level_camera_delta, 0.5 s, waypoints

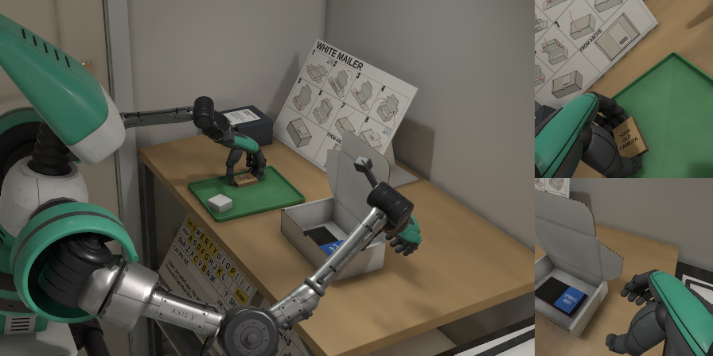R 236 875 1345, -35 86 37, 82 10 56, 60, tips 15 9 124, 21 85 125, 4 85 125, -13 85 122, -28 87 109. L -34 996 1821, 1 100 0, -89 1 -46, 53, tips 15 -9 124, 21 -77 125, 4 -77 125, -13 -74 122, -27 -75 109. Base. Camera 1834, 1 48 88, 100 -2 0

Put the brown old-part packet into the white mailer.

R500500500500500500501t500500500i500500500m500500500r500500500l500500500 L500468500500500500484t500490500i500504500m500503500r500501500l500502500 B500500500
